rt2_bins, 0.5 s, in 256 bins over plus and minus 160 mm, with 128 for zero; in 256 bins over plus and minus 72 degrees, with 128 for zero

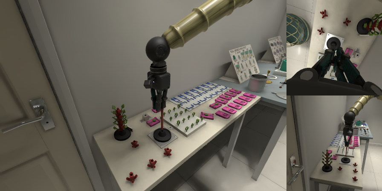R 768 127 196, 0 -1 -100, 100 -4 0, 7. Camera 400 473 506, 72 -52 -46, -61 -79 -7

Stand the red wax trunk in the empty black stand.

0 128 127 123 128 130 129 254
